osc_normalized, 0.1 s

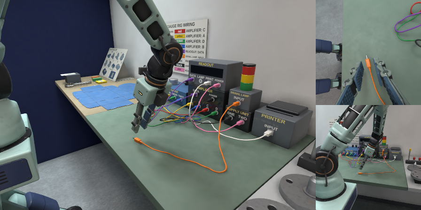R 408 -32 73, -8 43 -90, 98 18 0, 28. Base. Camera 131 -537 355, 54 77 -35, 81 -58 -3

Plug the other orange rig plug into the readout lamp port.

[-0.001, -0.003, -0.003, 0.000, 0.000, 0.000, 0.59, 0.000, 0.000, 0.000]
